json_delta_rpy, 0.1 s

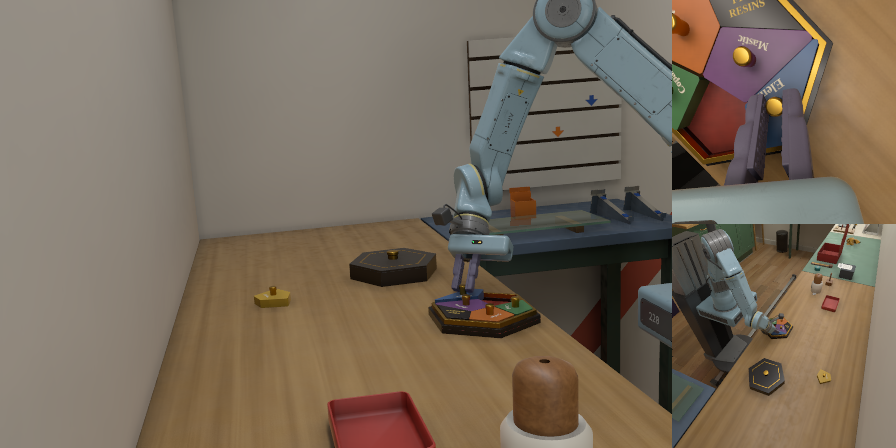R 500 -116 46, 36 51 -78, 82 -58 -1, 12. Camera 827 1020 404, -10 -97 -20, -99 12 -7

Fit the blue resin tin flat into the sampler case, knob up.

{"arm": {"position": {"x": -0.3, "y": 0.6, "z": -1.5}, "grip": 0.01}}
